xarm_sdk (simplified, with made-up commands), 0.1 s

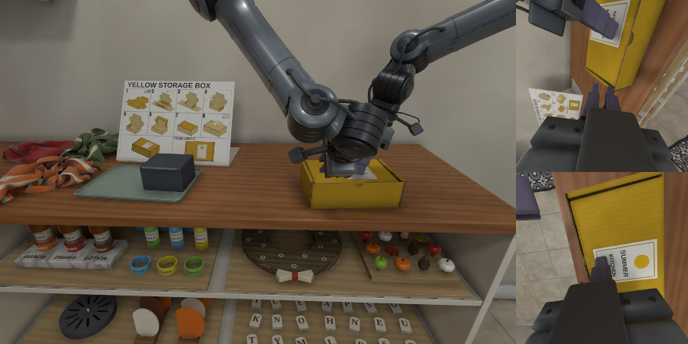R 409 -76 95, -3 24 -97, 100 4 -2, 0. L 341 21 136, 80 4 -60, -60 -3 -80, 14. Base. Camera -250 154 383, 91 4 -41, 4 -100 -1
right.set_servo_cartesian([409.0, -75.7, 94.7, -178.9, -14.1, 92.2])
right.set_gripper_position(0)
left.set_servo_cartesian([341.4, 21.2, 135.7, -126.9, 0.0, -87.4])
left.set_gripper_position(129)
base.move(0.0, 0.0, 0.0)

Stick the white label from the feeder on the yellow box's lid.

right.set_servo_cartesian([413.5, -75.9, 118.2, -178.9, -14.1, 92.2])
left.set_servo_cartesian([341.4, 21.0, 135.6, -126.8, 0.0, -87.3])
base.move(0.2, -0.1, 0.0)
